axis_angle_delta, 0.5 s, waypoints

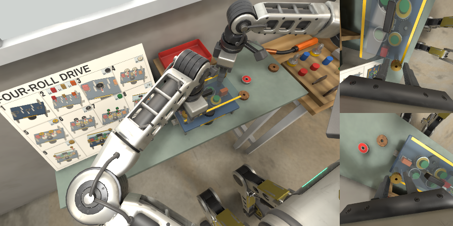R 482 -79 129, 0 0 -100, -59 81 0, 37. L 416 112 129, 1 0 -100, -100 4 -1, 37. Camera 211 267 624, 42 -20 -89, -51 -86 -4

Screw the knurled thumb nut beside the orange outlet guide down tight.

right position: 0.0 0.0 0.0; rotation: 0.00 0.00 1.00 61.0
left position: 0.0 0.0 0.0; rotation: -0.01 0.00 1.00 62.4
